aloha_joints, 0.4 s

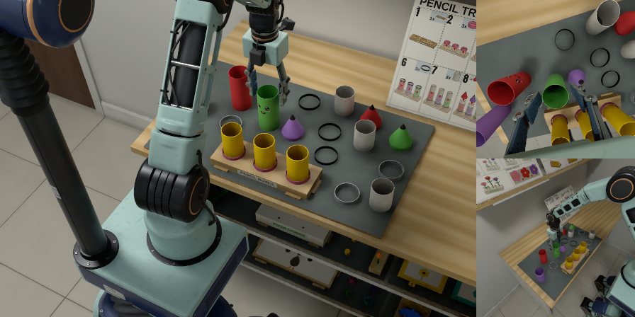R joints -7 33 3 100 -2 47 10, 527 80 122, -1 0 -100, 0 -100 0, 72. Torso joints 339. Base. Camera -486 -511 1189, 55 38 -74, 50 -86 -8
[-0.117, 0.582, 0.053, 1.743, -0.036, 0.824, 0.183, 0.52, 0.339, 0.000, 0.000, 0.000]

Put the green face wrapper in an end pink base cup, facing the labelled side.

[-0.117, 0.581, 0.053, 1.743, -0.036, 0.824, 0.183, 0.38, 0.339, 0.000, 0.000, 0.000]
